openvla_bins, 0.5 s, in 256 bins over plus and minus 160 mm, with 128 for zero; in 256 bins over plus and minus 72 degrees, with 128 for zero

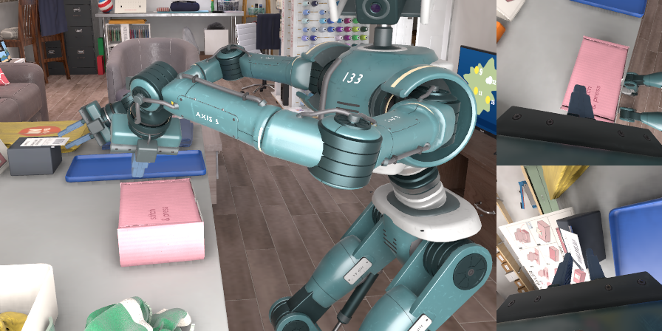R -492 -72 1495, -90 44 3, 43 85 32, 27. L -197 6 988, -28 60 75, 95 4 32, 0. Base. Camera 485, 0 -95 -32

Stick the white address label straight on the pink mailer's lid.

121 124 126 128 128 128 43 128 128 128 128 128 128 0 128 128 128
